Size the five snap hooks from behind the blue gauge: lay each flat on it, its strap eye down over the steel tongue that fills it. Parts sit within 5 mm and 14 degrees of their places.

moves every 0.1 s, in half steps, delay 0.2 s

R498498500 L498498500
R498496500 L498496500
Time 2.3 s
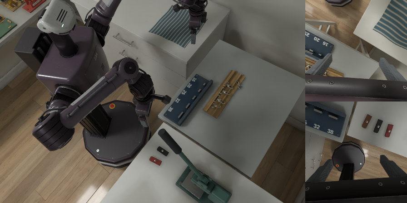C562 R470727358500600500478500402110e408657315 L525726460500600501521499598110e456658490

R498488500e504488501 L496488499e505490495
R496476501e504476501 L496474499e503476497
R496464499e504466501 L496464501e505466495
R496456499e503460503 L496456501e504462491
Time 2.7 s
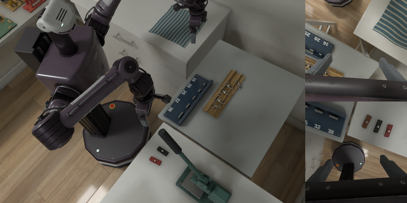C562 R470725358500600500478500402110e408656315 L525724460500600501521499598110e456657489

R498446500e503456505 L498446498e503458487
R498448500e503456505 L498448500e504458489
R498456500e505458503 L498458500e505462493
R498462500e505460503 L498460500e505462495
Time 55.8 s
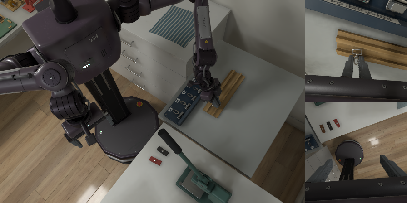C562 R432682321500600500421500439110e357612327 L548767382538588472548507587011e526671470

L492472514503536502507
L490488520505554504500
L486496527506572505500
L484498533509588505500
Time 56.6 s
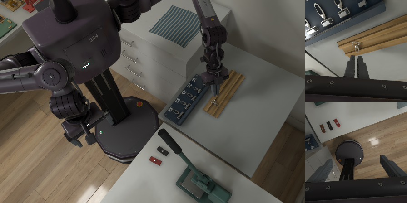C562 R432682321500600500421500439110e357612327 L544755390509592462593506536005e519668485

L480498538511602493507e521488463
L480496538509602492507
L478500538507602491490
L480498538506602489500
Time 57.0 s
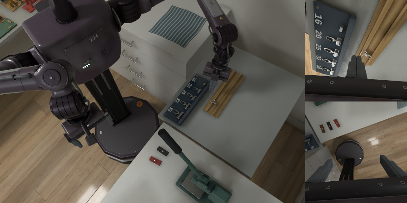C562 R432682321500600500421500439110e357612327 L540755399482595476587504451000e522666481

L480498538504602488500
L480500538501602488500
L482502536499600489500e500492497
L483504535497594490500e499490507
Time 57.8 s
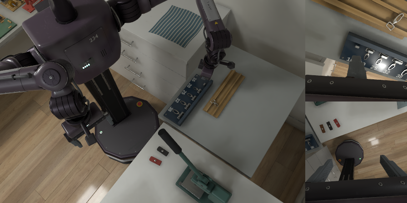C562 R432682321500600500421500439110e357612327 L533756414486599507464501407000e523665478

L495502503500512500500
L496500502500504500500
hold
hold
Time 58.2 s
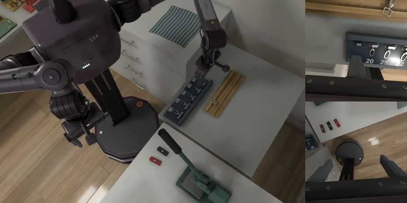C562 R432682321500600500421500439110e357612327 L532757417491599508438501421000e523665479

hold
L498498499500496500525
L500498497500492500500
L501498493498478499500
L503498487500462497500
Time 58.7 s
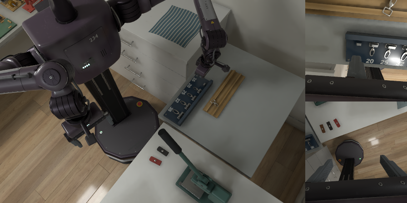C562 R432682321500600500421500439110e357612327 L532757417491599508439501421000e523665480

L508498481500442497500
L511498473500424497500
L513498467501412496500
L513498464501406496500
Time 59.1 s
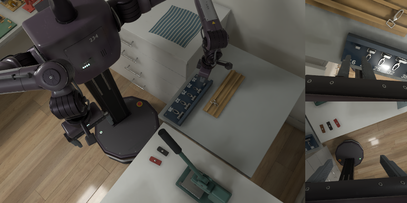C562 R432682321500600500421500439110e357612327 L533758415491599506458502409024e523665479

L513498464501402496500
Re506500499 L513498467502402497500e511494473
L513496467504404498500e512492466
L514496466504402498500e512496466
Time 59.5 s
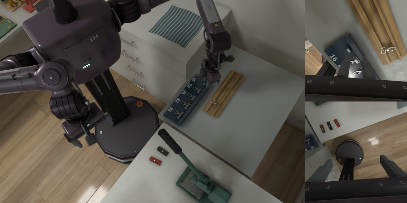C562 R432682321500600500421500439110e357612327 L536758408492600500525502403025e524666475

L514498466504402498500
L514498466504402498500
L514500466503402500500
L513504467504404501500
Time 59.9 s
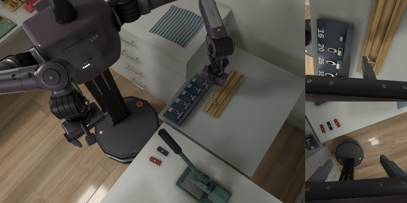C562 R432682321500600500421500439110e357612327 L541757399495600498589503455025e527665469

L512508469503410502500
L511512470502418501500e510504462
L509514479502434501500
L505512484502452501500
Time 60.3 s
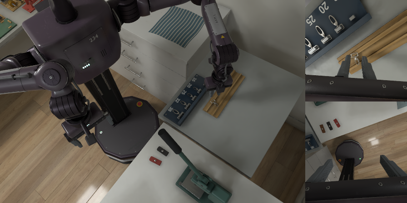C562 R432682321500600500421500439110e357612327 L544759391496600498596504526025e529667461

L502510491500472500500
L500504497500488500500
hold
L497498500
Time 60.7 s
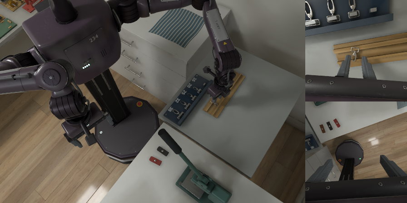C562 R432682321500600500421500439110e357612327 L546762387496600498580504560025e529668456

hold
hold
L497504498501502498500
L497510495502504497500
L495520491502508494500
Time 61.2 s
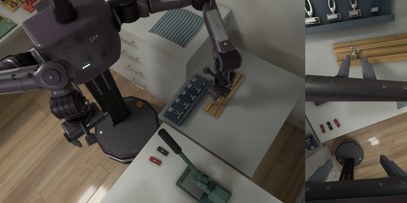C562 R432682321500600500421500439110e357612327 L546762387496600498578504562025e529668456

L494528488503512492497
L496526492
L497516498501502498500
L499510502500500500497
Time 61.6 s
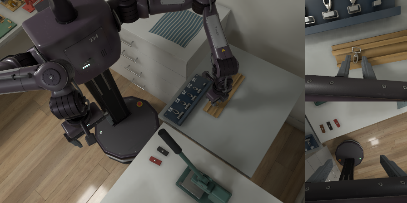C562 R432682321500600500421500439110e357612327 L546768385500600500582499557025e530669452

L499506502500500500497
L497502500
L497500500500500500497
hold
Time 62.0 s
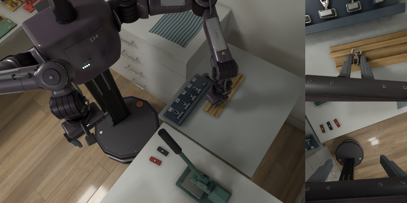C562 R432682321500600500421500439110e357612327 L546770385500600501583499556019e530671450

L497500500500500500497
hold
L497500500500500500497
hold
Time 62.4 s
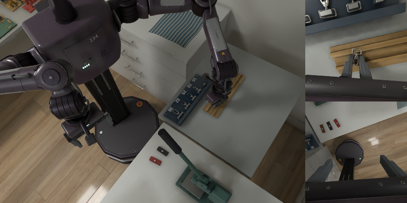C562 R432682321500600500421500439110e357612327 L546770385500600501582499557013e530671450

L497498500500500500497
L497492500
L496480499
L497456500498502499500
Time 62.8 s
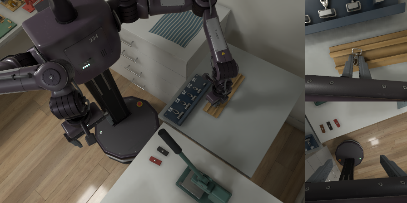C562 R432682321500600500421500439110e357612327 L546770385500600501582499557011e530671450

Re506500499 L496438502498504499497e501474508
L492438507500512500500e499466507
L491448511502526501500e499468507
L490470520502548501500e499480512
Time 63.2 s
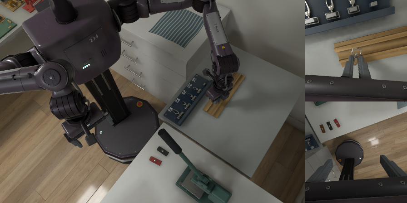C562 R432682321500600500421500439110e357612327 L546760385501600500584499554010e530667453

L485490529500570500500e497490520
L483496535500586500500
L481498541501598498500
L479498542500604500500
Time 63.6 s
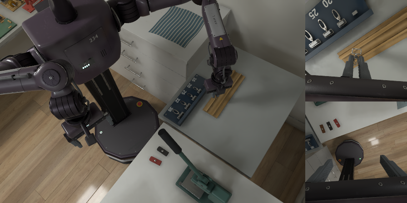C562 R432682321500600500421500439110e357612327 L544755389500600500597500522010e529662457

L479498542500604500500
L479498542500604500500
L479498542500604500500
L479498542501604498500e487498536
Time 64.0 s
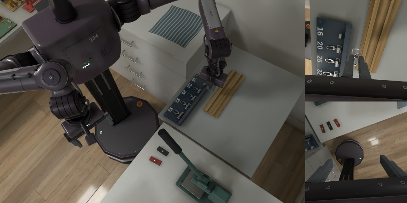C562 R432682321500600500421500439110e357612327 L540755398500600500585500447010e527663467

L479500542501604498500
L479500540502604501500
L479504542502602501500
L482506539500592500500
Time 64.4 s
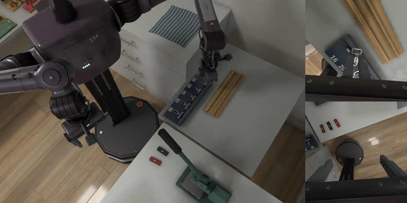C562 R432682321500600500421500439110e357612327 L536755407501600501521500402010e524663476

L484508530500578500500
L488506521500558500500
L492504514500536500500
L495502506500516500500
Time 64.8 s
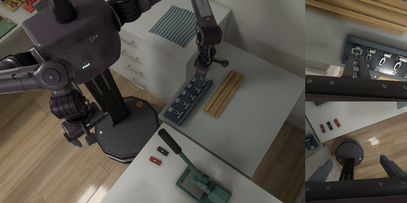C562 R432682321500600500421500439110e357612327 L532757416500600501448501414010e520666484

L496500502500506500500
hold
hold
L496500499500498500500
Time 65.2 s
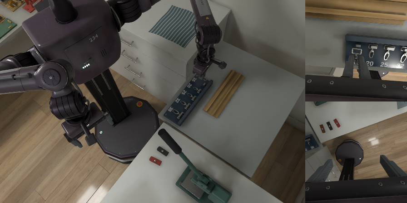C562 R432682321500600500421500439110e357612327 L532758417500600501438501421010e519666486

L494506498500496500500
L494518495501496498500
L494526495501496498500
L495530496498496499500
L496530499
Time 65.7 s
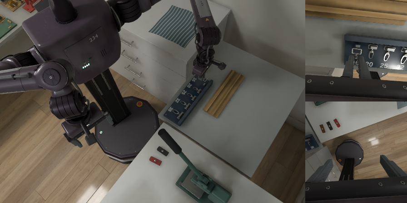C562 R432682321500600500421500439110e357612327 L531759417500600501440501420010e520666485

L496524502
L499516502
L500512500
L497512500
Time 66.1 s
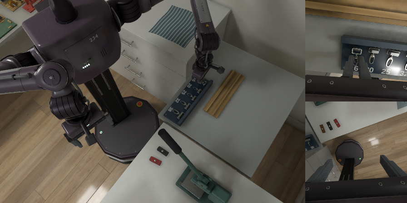C562 R432682321500600500421500439110e357612327 L531766416501600501441501419010e521667483

L496510499
L497510500
L497508500
hold
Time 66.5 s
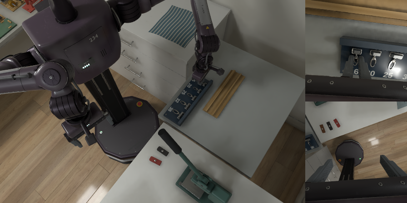C562 R432682321500600500421500439110e357612327 L531770416501600501441501419010e522667482

hold
L498500503500500500514
hold
hold
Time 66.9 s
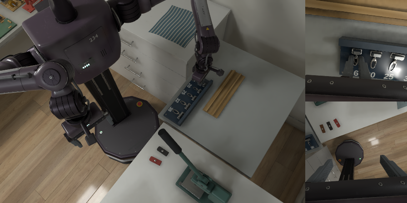C562 R432682321500600500421500439110e357612327 L531771416501600501441501419010e522667481

hold
L497498500
L497494500
L498488499
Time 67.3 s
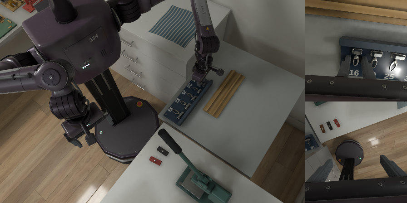C562 R432682321500600500421500439110e357612327 L531771416500600500441501419024e522667482

L497472498
L492456497
L486442489
L477434477500500500540
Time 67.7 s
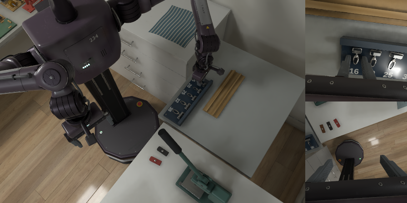C562 R432682321500600500421500439110e357612327 L531768416501600501441501419024e521667482

L464432459500500500540
L454432446502500501540e522474449
L454440446502500501540e523468442
L459452452500500500540
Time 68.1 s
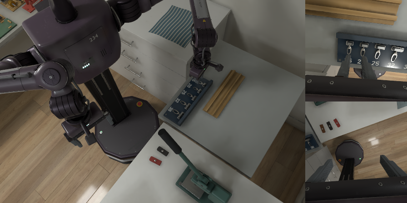C562 R432682321500600500421500439110e357612327 L526754411501600500441500419031e522665481

L471470469500500500540
L484484488500500500540
L492492497500500500531
hold
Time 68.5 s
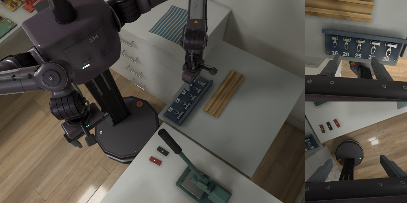C562 R432682321500600500421500439110e357612327 L518744400501600501441501419078e526660472

hold
hold
hold
hold
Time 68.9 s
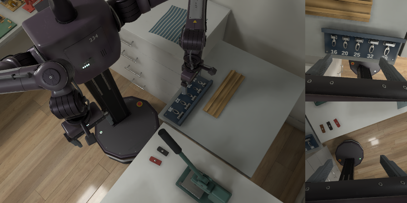C562 R432682321500600500421500439110e357612327 L517743400501600501441501419109e526659471

hold
hold
hold
hold
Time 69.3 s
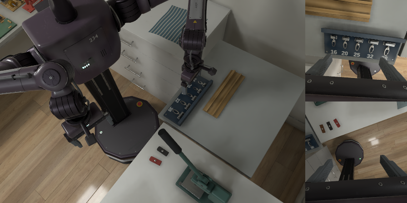C562 R432682321500600500421500439110e357612327 L517743400501600501441501419109e526660471

hold
hold
hold
hold
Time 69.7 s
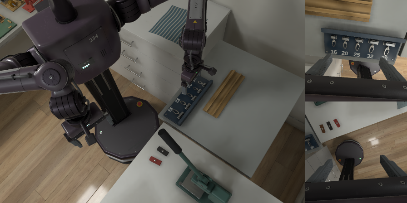C562 R432682321500600500421500439110e357612327 L517743400501600501441501419109e526660471

done
